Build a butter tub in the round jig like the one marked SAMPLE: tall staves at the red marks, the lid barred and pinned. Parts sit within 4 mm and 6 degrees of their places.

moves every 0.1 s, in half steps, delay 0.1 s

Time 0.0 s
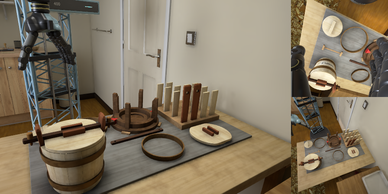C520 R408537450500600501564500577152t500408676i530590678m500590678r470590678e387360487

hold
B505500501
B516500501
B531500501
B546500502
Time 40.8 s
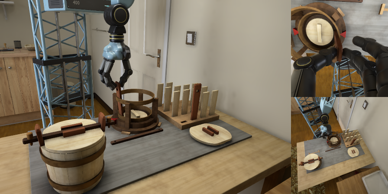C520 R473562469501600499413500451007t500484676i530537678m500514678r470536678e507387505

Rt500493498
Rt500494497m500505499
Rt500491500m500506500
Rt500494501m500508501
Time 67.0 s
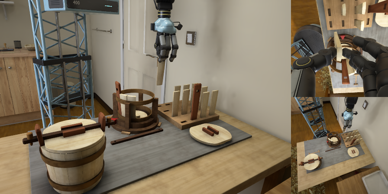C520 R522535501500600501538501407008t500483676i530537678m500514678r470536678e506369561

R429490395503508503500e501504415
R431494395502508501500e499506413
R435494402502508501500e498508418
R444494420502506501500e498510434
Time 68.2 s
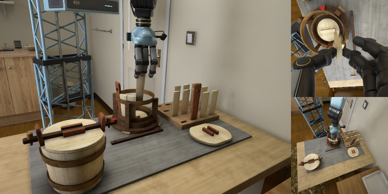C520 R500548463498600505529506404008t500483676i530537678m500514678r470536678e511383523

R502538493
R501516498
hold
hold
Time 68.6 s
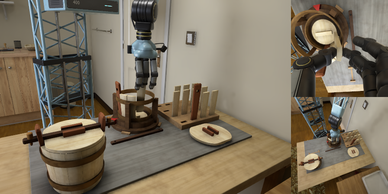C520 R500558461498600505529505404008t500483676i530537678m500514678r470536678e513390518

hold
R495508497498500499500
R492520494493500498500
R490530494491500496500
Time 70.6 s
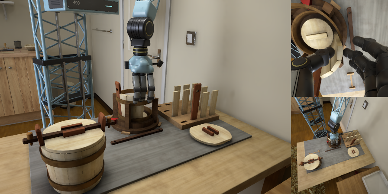C520 R498573460501600499529499404018t500476675i530537678m500518677r470536678e515400510

Rt500498502m500508501
Rt500500501m500505501
hold
hold
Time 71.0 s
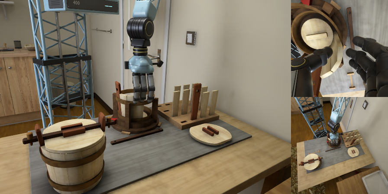C520 R498573460501600499529499404030t500473676i530537678m500526678r470536678e515400510

hold
R499486498
R501470498
R504454499500498500500
R508448508500496500500e494458531
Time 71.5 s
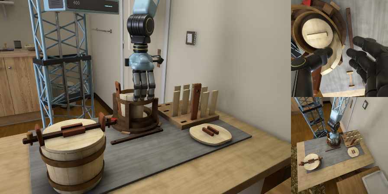C520 R499569460501600499529499404030t500473676i530537678m500526678r470536678e514398510

R531460529500494500500e503466549
R555478555500492500500e512478565
R576494578498492501500e518488580
R585500590498490501500e520492592
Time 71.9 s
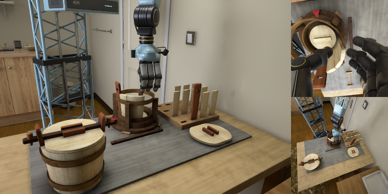C520 R507562468502600499534498406030t500473676i530537678m500526678r470536678e514390519

R591500595498490501500e519498598
R593500594498490501500e517502599
R593500594498490499500e514506602
R591502595499488498500e512510601
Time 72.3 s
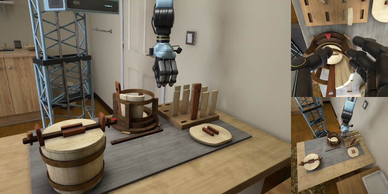C520 R525562487501600497540497408030t500473676i530537678m500526678r470536678e518390539

R588502594499488498500e507514600
R582502585499490498500
R562514566498492499500
R541526543498494499500
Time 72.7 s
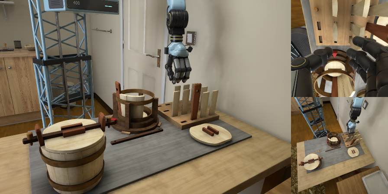C520 R543563506502600496547496412030t500473676i530537678m500526678r470536678e520393560

R520542519500496500500
R505548505e515538487
R499544498e514532482
R498534499e510524483
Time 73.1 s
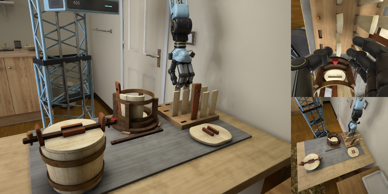C520 R547571509502600496549496413030t500473676i530537678m500526678r470536678e522400564

R500518500e505512488
Re501504498
hold
hold
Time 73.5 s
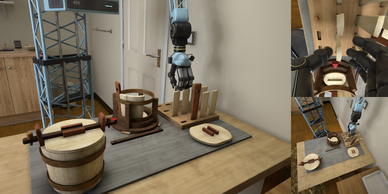C520 R547575510502600496549495413030t500473676i530537678m500526678r470536678e523403562

Rt500509500m500495501
R499500498t500510500m500493500
Rm500493499
Rt500505500m500491498
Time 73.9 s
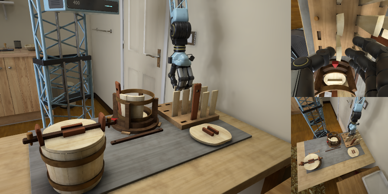C520 R547575509502600496549495413019t500479676i530537678m500522679r470536678e523403562

Rm500492498
Rm500492499
Rt500501500m500493499
Rt500502500m500493499
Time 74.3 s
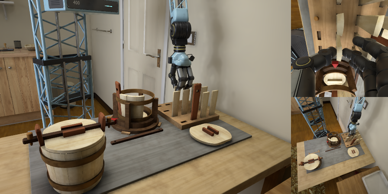C520 R547575509502600496549495413009t500482676i530537678m500514677r470536678e523403562

Rt500504500m500492498
Rt500505499m500491497
Rt500507499m500489496
Rt500508498m500489495
R498498501t500509497
R500488500
R499472498
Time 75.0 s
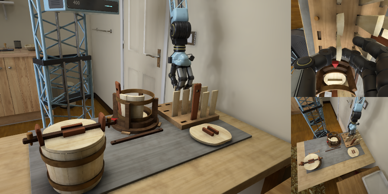C520 R547574510502600496549495413007t500483677i530537678m500513678r470536678e523403562

R499444498500498500500
R495420497502494499500e476440519
R484400486502492501500
R469394471505490503500
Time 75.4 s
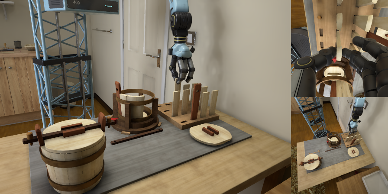C520 R546562509503600497551496414007t500483677i530537678m500513678r470536678e520395564

R451404451505488505500
R433420438505488505500e466434462
R419438427504490505500e471448450
R416452424504490505500e475456439
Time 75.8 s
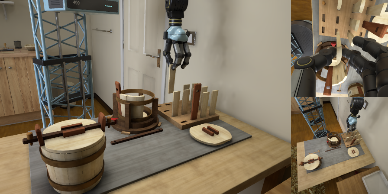C520 R537545501501600499557499418007t500483677i530537678m500513678r470536678e513378559

R412464417504490505500e478464427
R410472415505490505500e481474424
R411476419503490503500e480480427
R416478424503492503500e481484433
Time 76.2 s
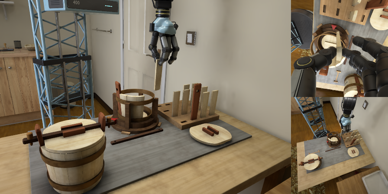C520 R517536482499600503564503423007t500483677i530537678m500513678r470536678e507370545

R431484438503494503500e483490447
R451490451501496504500
R475510472
R494530485501498502500
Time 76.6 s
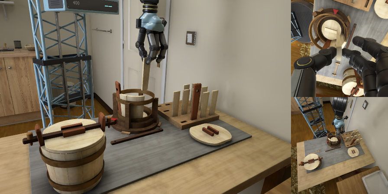C520 R505533470497600504567505426007t500483677i530537678m500513678r470536678e503367533

R506560490
R511580487e532560460
R511588487e532568458
R513582488e526564459
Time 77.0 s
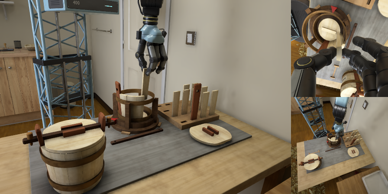C520 R506546468496600505567506426007t500483677i530537678m500513678r470536678e508376526

R510562491e516548468
R505538495e509528479
R501516496e503510489
hold
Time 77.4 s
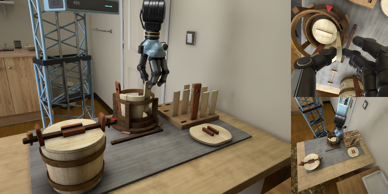C520 R507558466496600504567506426007t500483677i530537678m500513678r470536678e512387519

hold
hold
R499508496
R498518492
R495530491502500499500
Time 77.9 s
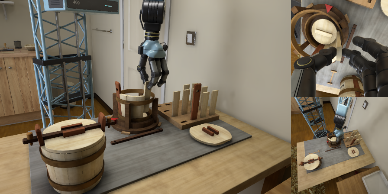C520 R507558466497600504567505426007t500483677i530537678m500513678r470536678e512387518

R498534492
R496536495
R498534499
R498532501e507528488
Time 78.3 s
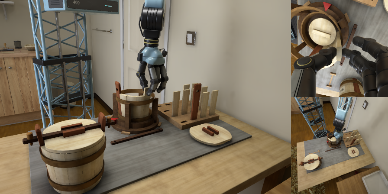C520 R507565465497600505567506426007t500483677i530537678m500513678r470536678e513393513

R498532501
R499528502
R500520500
R498512501
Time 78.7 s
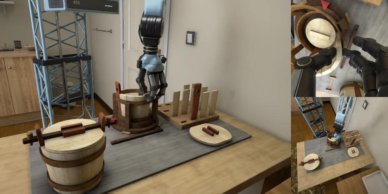C520 R507572465497600505567506426007t500483677i530537678m500513678r470536678e514398511

hold
hold
hold
Rt500492498m500505499
Rt500494498
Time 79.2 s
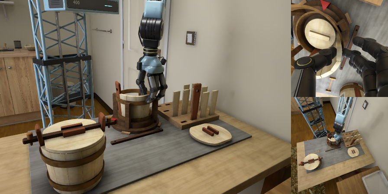C520 R507573465497600505568506426007t500483676i530537678m500513677r470536678e514399510

Rt500494497m500505499
Rt500490499m500506500
Rt500493501m500508501
Rt500496502m500508502
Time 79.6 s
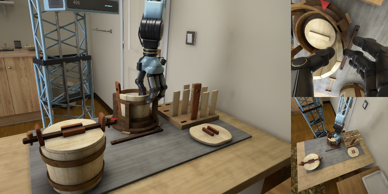C520 R507573465497600505567506426019t500477674i530537678m500518676r470536678e514399510

hold
Rt500501501
hold
hold
R501488498
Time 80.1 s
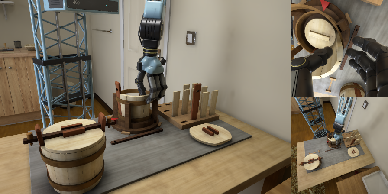C520 R507573465497600505567506426030t500473676i530537678m500526678r470536678e514399510

R501474498
R504456499
R508448506500502500500
R527456524499504498500e503470549
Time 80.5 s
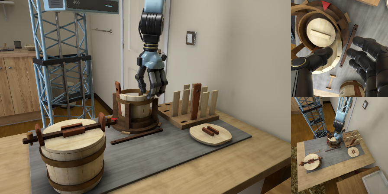C520 R507567465497600505567506426030t500473676i530537678m500526678r470536678e513395512

R546476545498506499500e511482563
R567492569498508499500e520492578
R581498581498508499500e522498587
R587500588497508497500e523506597
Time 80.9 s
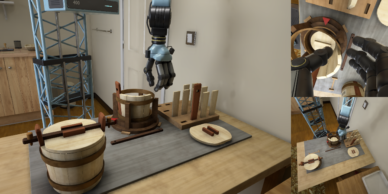C520 R518562475499600504564504423030t500473676i530537678m500526678r470536678e515390523

R587500590495510497500e518506601
R589500589495510497500e515510600
R589500589497510497500e512512601
R587502588497510497500e510518601
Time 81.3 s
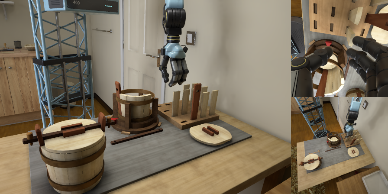C520 R536562493500600501558500419030t500473676i530537678m500526678r470536678e519391544

R587500588495510497500e506520602
R584500585495508497500e502524597
R575504575497508497500e501528585
R554516553497506497500
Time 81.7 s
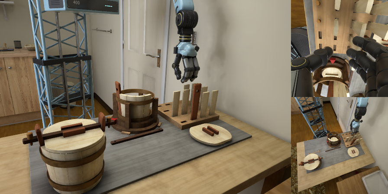C520 R554563511501600498552497415030t500473676i530537678m500526678r470536678e521396566

R531528531497504497500
R514542513
R502546501499502498500
R499542498
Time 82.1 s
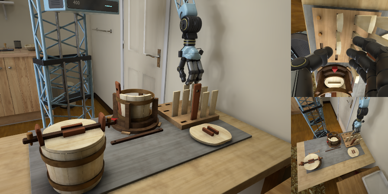C520 R560569517502600496550495413030t500473676i530537678m500526678r470536678e522403574

R498532501
R500518500
Re502506499
hold
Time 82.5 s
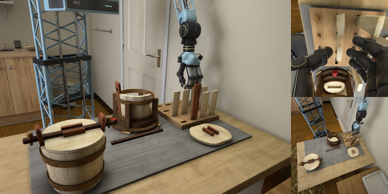C520 R560575517503600496549495413030t500473676i530537678m500526678r470536678e524408572

R498498499
Rt500510500m500495501
Rm500493500
Rt500509500m500493499
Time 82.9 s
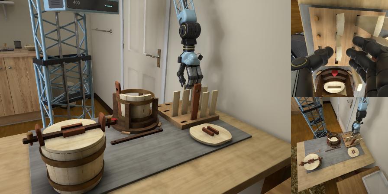C520 R560575517503600496549495413025t500476676i530537678m500524679r470536678e524408572

R500500500m500491498
Rm500492498
Rm500492499
Rt500501500m500493499
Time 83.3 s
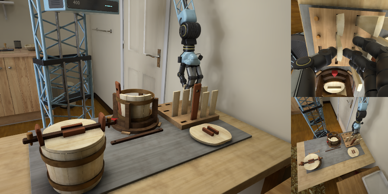C520 R560575517503600496549495413010t500482676i530537678m500515677r470536678e524408572

Rt500502500m500493499
Rt500503499m500492498
Rt500505498m500491497
Rt500506498m500489496
Rt500508497m500489495
Rt500509497
R498498501
R500486500
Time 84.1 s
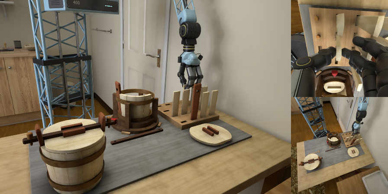C520 R560575517503600496549495413007t500482676i530537678m500512677r470536678e524408572

R499470498
R497440497502494499500e484456511
R490416493502486501500e476434511
R471400479503476503500
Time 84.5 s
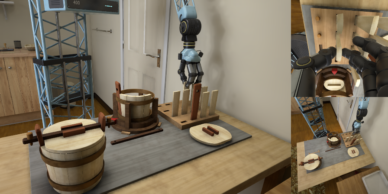C520 R560569517503600496551495414007t500483676i530537678m500513677r470536678e522403573

R449402460504470505500
R428418441504468505500
R412438431504468505500e470426431
R402454426504468505500e473440425
